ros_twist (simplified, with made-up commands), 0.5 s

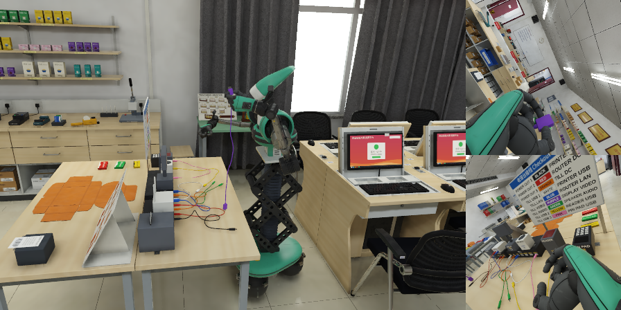R 398 -292 216, -13 90 -41, 99 14 0, 8, tips 17 30 106, 18 64 108, 7 43 74, -10 40 66, -22 39 59. L 346 455 663, 46 -84 27, -88 -48 1, 7, tips 19 -31 107, 18 -62 108, 7 -45 63, -10 -43 55, -22 -41 51. Base. Camera 570 2007 934, -15 -93 -35, -99 15 3

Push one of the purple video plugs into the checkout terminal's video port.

right_twist: {linear: {x: 0.000, y: 0.000, z: 0.000}, angular: {x: 0.00, y: 0.00, z: 0.00}}
right_gripper: {position: 0.009}
right_thumb: {thumb_x: 0.000, thumb_y: 0.000, thumb_z: 0.000}
right_index: {index_x: 0.000, index_y: 0.000, index_z: 0.000}
right_middle: {middle_x: 0.000, middle_y: 0.000, middle_z: 0.000}
right_ring: {ring_x: 0.000, ring_y: 0.000, ring_z: 0.000}
right_little: {little_x: 0.000, little_y: 0.000, little_z: 0.000}
left_twist: {linear: {x: 0.000, y: 0.000, z: 0.000}, angular: {x: 0.00, y: 0.00, z: 0.00}}
left_gripper: {position: 0.000}
left_thumb: {thumb_x: 0.000, thumb_y: 0.000, thumb_z: 0.000}
left_index: {index_x: 0.000, index_y: 0.000, index_z: 0.000}
left_middle: {middle_x: 0.000, middle_y: 0.000, middle_z: 0.000}
left_ring: {ring_x: 0.000, ring_y: 0.000, ring_z: 0.000}
left_little: {little_x: 0.000, little_y: 0.000, little_z: 0.000}
cmd_vel: {linear: {x: 0.000, y: 0.000}, angular: {z: 0.000}}
